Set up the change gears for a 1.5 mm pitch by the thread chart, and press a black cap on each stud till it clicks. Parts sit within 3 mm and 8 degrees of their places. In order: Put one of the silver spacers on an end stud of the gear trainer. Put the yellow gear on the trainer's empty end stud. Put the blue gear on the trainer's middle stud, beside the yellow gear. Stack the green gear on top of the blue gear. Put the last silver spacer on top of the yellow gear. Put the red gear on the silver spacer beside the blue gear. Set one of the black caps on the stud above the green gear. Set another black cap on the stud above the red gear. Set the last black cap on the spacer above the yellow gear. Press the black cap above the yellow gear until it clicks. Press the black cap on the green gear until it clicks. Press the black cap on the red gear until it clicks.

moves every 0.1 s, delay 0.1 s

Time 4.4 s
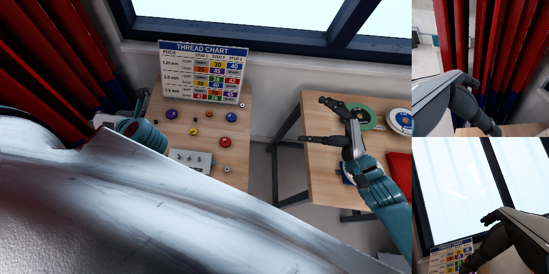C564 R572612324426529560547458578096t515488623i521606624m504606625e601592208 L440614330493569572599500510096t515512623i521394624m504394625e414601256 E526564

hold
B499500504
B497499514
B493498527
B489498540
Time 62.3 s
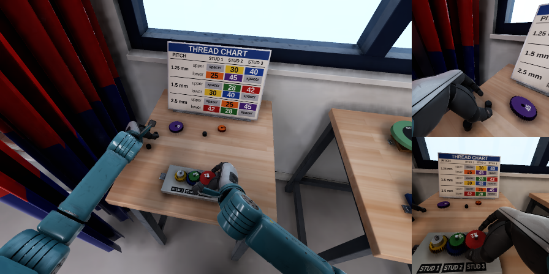C550 R502631327448579533554500584035t516512625i515579626m507545563e571610248 L449637378542576550577500436019t515477624i516429625m507457574e422600269 E496550

R500489501t500497500i500502500 L505509506t500496500i500505500
R500482507t500494500i500508500m500499503e498498511 L503505504t500496500i500505500
R501480515t499504500i500497500m500499511e498497518 Lt500496500i500505500
R502489529501499501500t500506500i500496500e498496524 Lt500496500i500505500
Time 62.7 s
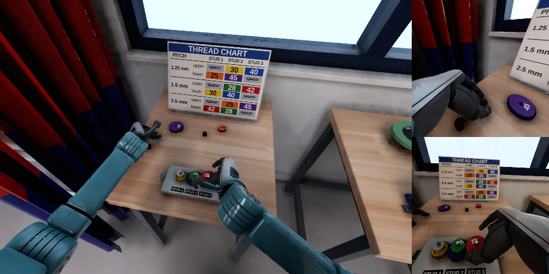C550 R502625330448579533554500584040t515509625i515584626m507543567e570610253 L450639380542575551577500436011t515471624i516435626m506457575e424599271 E496550

R502502542t500511500i500491500e499495527 Lt500496500i500505500
R504508549501498501500t500504500i500497500 Lt499496500i500505500
R504508550501498502500t500500499i500498500 Lt499498500
R504508550t500498500i500498500 Lt500497499i500504499m500500499
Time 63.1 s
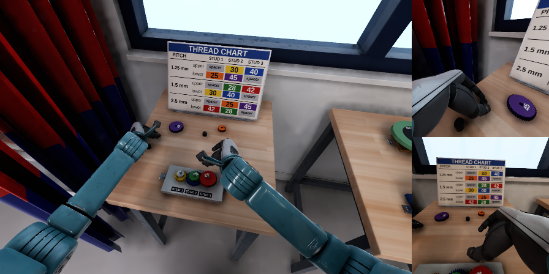C550 R503626350446577533552500586028t515516624i515576626m507544574e569607265 L450639380542576551577500436006t515469625i515439626m506457575e424599271 E496550

R504508550501499501500t500503499i500494499e495488530 Lt501493497i501508497m500500497
R503508547501498501500t500502500i500498500e495487529 L500501500t501489496i502510496
R504507543501498502500t500502500i500498500e494487526 Lm500500497
R502506532t500502500i500502500e493489520 Lm500500497
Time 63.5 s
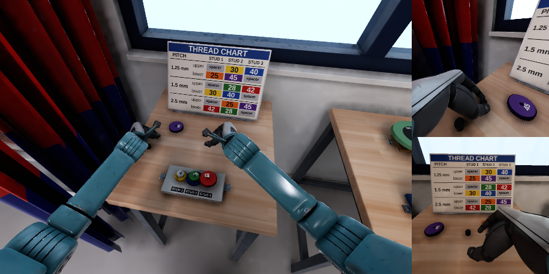C550 R505630370443576532550500587026t515518624i515573625m507544574e567601277 L450639380542576550577500436005t515468624i516440625m506456572e424599271 E496550

R501504521i500501500 Lt501491498i501508498m500500497
R501502511501500500500t500501500 Lt501495499i500505499m500500497
Lt501496500i500504499m500500497
R500500500 Lm500500497
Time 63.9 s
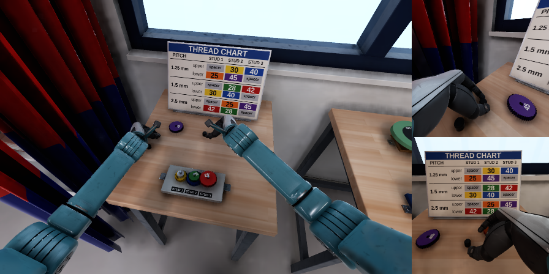C550 R505631376443576532549500587025t515519624i515574625m507544574e565599281 L450639380542576550577500436005t515468624i515440626m506456568e424599271 E496550

hold
L500499499
L501490498
L504480496
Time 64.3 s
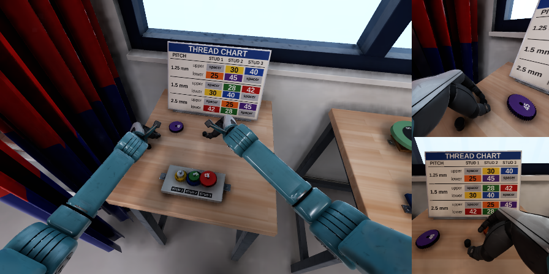C550 R505631375443575533549500587025t515519624i515574625m507544574e565599280 L450636379542576551577500436006t515469625i516440625m507456566e424599270 E496550

L511474487500502500500
L519474476500504500500
L526481468500505500500i501505498m500500501e494508482
L530489464500506500500t501493498i501506498m500499500e497509480
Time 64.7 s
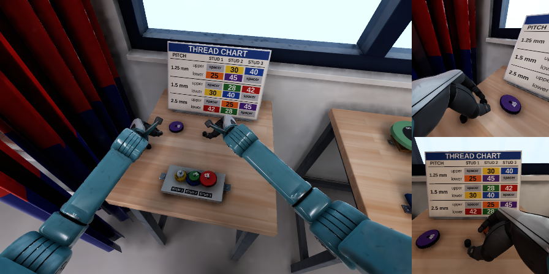C550 R505631375443575533549500587025t515519624i515574625m507544574e565599280 L457628370544576549574500433006t515469625i516440625m507456566e421602265 E496550

L531492462500506500500t501492498i501507498m500499499e500510479
L531492461500506500500t501491497i501508498m500499498e502510479
L531492461500506500500t501491497i501509497m500500497e503509480
L531493462500506500500t501490497i502511497e505508482
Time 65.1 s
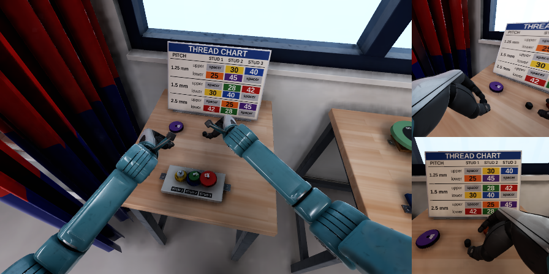C550 R505631375443575533549500587025t515519624i515574625m507544574e565599280 L471624353548575545568500427005t516467624i516440625m507455565e422606256 E496550

L531493462500506500500e506507483
L531493462500506500500e507506483
L530495464499506500500
L527499468499506500500t501492498i501509497
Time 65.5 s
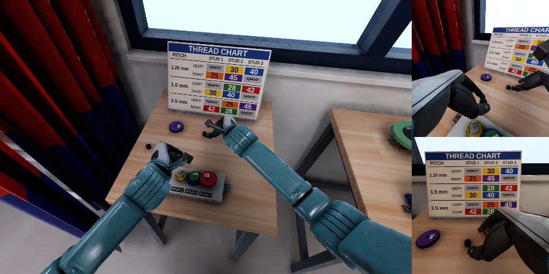C550 R505631376443575533549500587025t515519624i515574625m507544574e565599280 L484621337551576541562500421005t516468624i516440626m507455563e425609248 E496550

L519505477500505500500t500495499i500505498
L511509486t500496499i500504499m500500501
L505507494500501499500m500500502
Lm500500503
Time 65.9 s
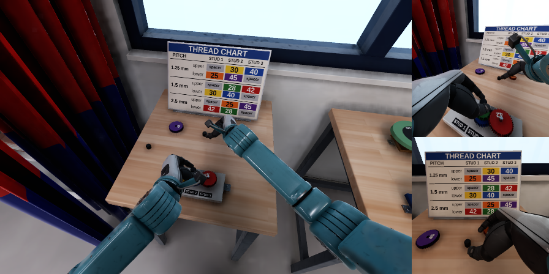C550 R505631375443575533550500587025t515519624i515574625m507544574e565599280 L490624330553575538558500419006t515468624i515439626m507456564e426610244 E496550

L500501500
hold
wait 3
L500501500
L500503500
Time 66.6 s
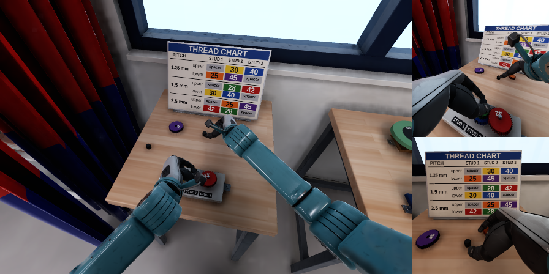C550 R505631375443575533549500587025t515519624i515574625m507544574e565599280 L490624330554575538558500419006t515468624i515439626m507456566e426610244 E496550

L500504499
L500505499
L500505500
L500505500
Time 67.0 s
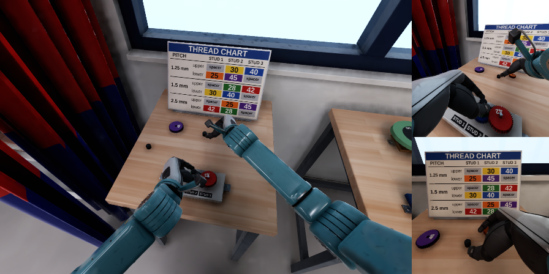C550 R505631375443575533549500587025t515519624i515574625m507544574e565599280 L490626329554575538558500419006t515468624i515439626m507456566e426610243 E496550

L500505500
L500505500
L500503500
hold
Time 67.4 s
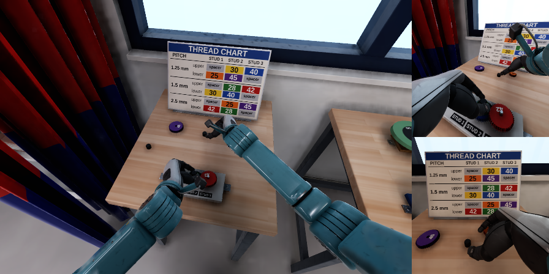C550 R505631375443575533550500587025t515519624i515574625m507544574e565599280 L490628329554575538558500419006t515468624i515439626m507456566e426610242 E496550

L500501500
hold
hold
R495507505i500499500 L500500500t500498499i500503499
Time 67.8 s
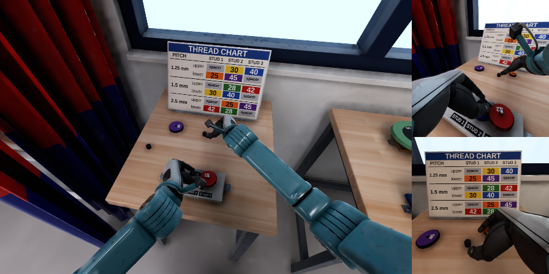C550 R505631375443575533550500587025t515519624i515574625m507544574e565599280 L490628329554575538558500419006t515468624i515439626m507456566e426610242 E496550

R491514509t500504500i501495499m500500499 L500499500t499500500i499500500
R490516509t500502500i500497500m499500500 Lt500501500i500499500
R491514507t500504500i500496500 L500497501t500502500i500498500
R492511506t500504500i500497500m500500501 L500492500i500498500e498499505
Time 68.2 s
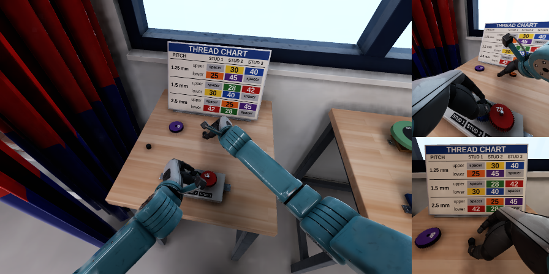C550 R501637379443575532549500587020t516522624i515571625m506543574e559598283 L490627329553575538558500419008t515470624i515438626m507455566e426610242 E496550

R493509505i500495500 L498487502t501503500i500497500
R495506502t500503500 L486487509500498500500t500505500i499494500m500500502
Rt500503500i500496500 L472490517499496501500t500504500
Rt500503500i500495500 L462495523499494501500m500500502
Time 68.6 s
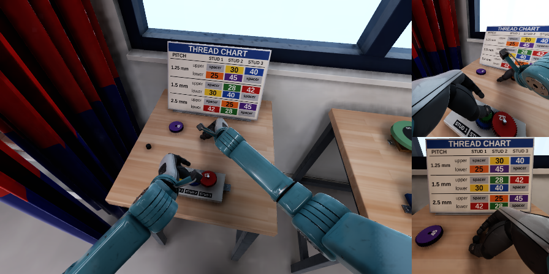C550 R499639380443575533549500587014t516526624i516566625m506543574e556597284 L484622333552576539560500420015t515474624i515433626m507455568e423609246 E496550

Rt500504500 L457499526499493501500m500500502e480493511
Rt499504500i500495500 L455501527499493501500i500500499e479491511
Rt499504500i500495500 L454502528499493501500m499500502e481491510
Rt499504500i500495500 L455504527499492502500m499500502e485492510
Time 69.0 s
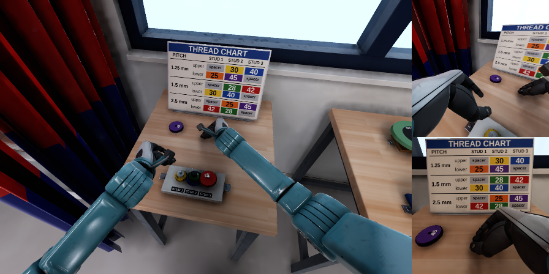C550 R499639380443575533550500587007t515530624i516561626m506544574e557597283 L465623345547577543568500427016t515475624i515432625m507456570e415606250 E496550

Rt500501500i500498500 L456507526499492502500t500503500i500497500m500500502
Rt501504499i501495498m500500499 L458511525499493501500t500506500i500494500m500500502
Rt501508497i501491496m500500497 L463514523500494501500m500500502
Rt501510497i502491496 L472514517500496501500
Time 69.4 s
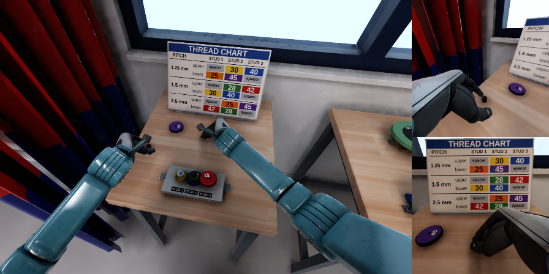C550 R499639380443575533550500587006t515530624i516559625m506544573e557597283 L447627356541579546575500434023t515479624i515427625m506456572e411603253 E496550

Rt501511497i502491497m500500497 L483512510500497501500m500500501
Rm500500497 L492507504m500501501
Rm500500497 L498503501
Rm500500497
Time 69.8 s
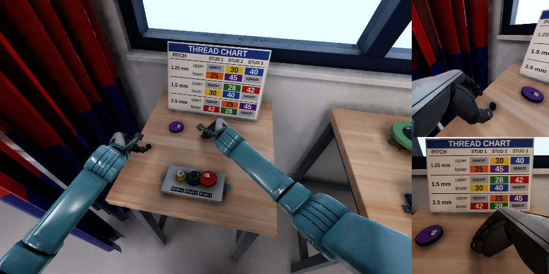C550 R499639380443575533550500587005t515531624i517559625m506544569e557597283 L442630359539579548577500436024t515480624i515426625m506456574e410602254 E496550

hold
Rm500500497
hold
R500494499m500500497
R500484497
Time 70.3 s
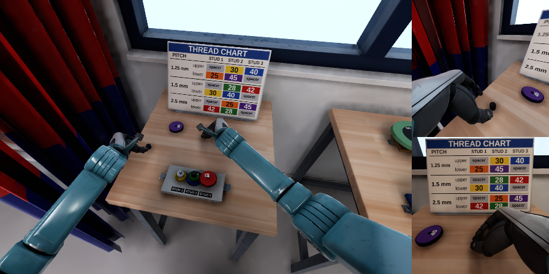C550 R499638380443575533549500587005t515531624i517559625m507544566e557598283 L442630358539579548577501436024t515480624i515426625m506457574e411603254 E496550

R501477489m500501497
R502474476e517508488
R502476464e521511482
R502484455e523512478
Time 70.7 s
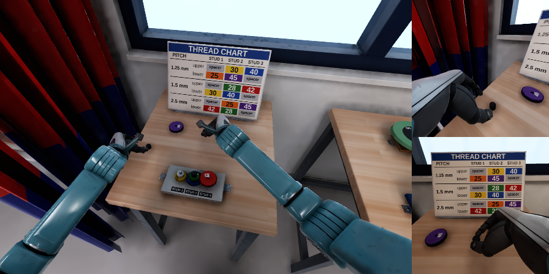C550 R500628371443575533550500587006t515531624i517559625m507545563e563601279 L442630358539579548577500436024t515480624i515426625m506457574e411603254 E496550

R502490451e520512474
R502491450e517512471
R502491450e514511470
R502491450e512510470
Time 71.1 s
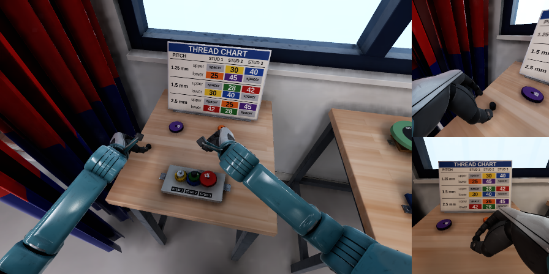C550 R501624350443575533550500587006t515531624i517559625m507545563e571606267 L442630359539579548577500436024t515480624i515426625m506457574e411603254 E496550

R503493452e511508470
R502496454e510507471
R501501463e508505475
R501507475
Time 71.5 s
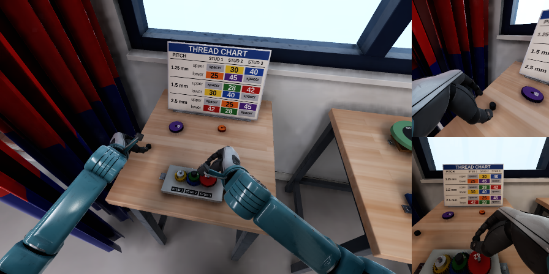C550 R502622331443575533549500587006t515531624i517559625m507545563e575609255 L442630358539579548577500436024t515480624i515426625m506457574e410603254 E496550

R501509487t502510497
R500505495
hold
hold
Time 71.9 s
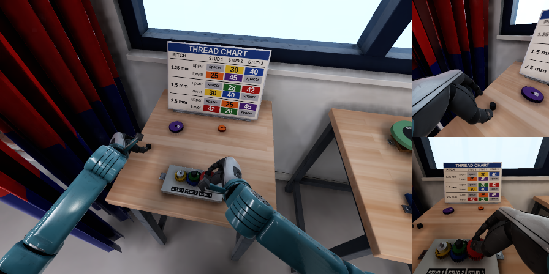C550 R502624327443575533550500587005t516532624i517559625m507545563e576609251 L442630358539579548577501436024t515480624i515426625m506457574e410602254 E496550

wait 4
R500501500
R500503500
R500505500
R501505499
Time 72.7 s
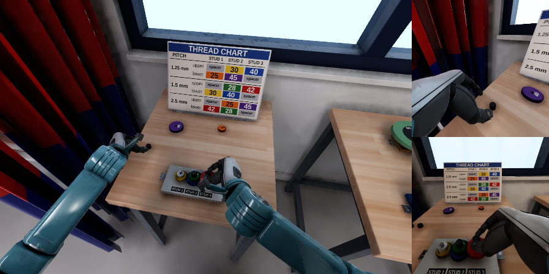C550 R502625327443575533549500587005t516532624i517559625m507545563e576609251 L442630358539579548577501436024t515480624i515426625m506457574e411603254 E496550

R501505499
R500505500
R500505500
R500505500
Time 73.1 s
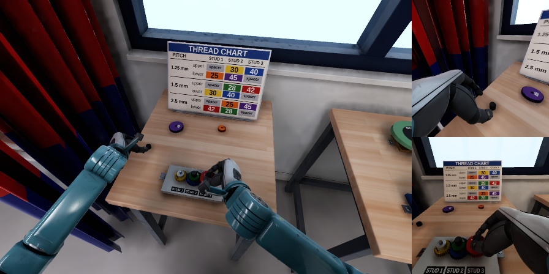C550 R502627327443576533549500587005t516532624i517559625m507545563e576609250 L442630358539579548577501436024t515480624i515426625m506457574e411603254 E496550

R500504500
hold
hold
Rt501505499i500495499 L502507506
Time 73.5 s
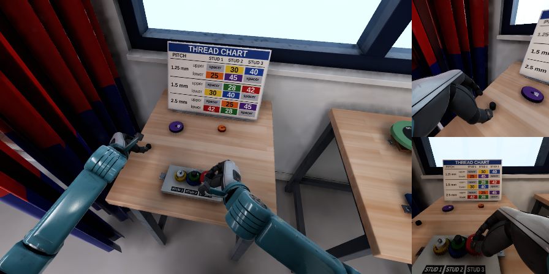C550 R502628327443575533549500587005t516532624i517559625m507545563e576609250 L442630358539579548577501436024t515480624i515426625m506457574e411603254 E496550

R500500500t499500500i500499500 L505515511t501495500i501504500m500500499
R500499500t500499500i500501500 L506517512t500498500i500501500m500500501
R500498500t500498500i500501500 L505514510t500496500i500504500m500500501e507499509
R499495500t500498500i500502500 L505512508t500496500i500503500
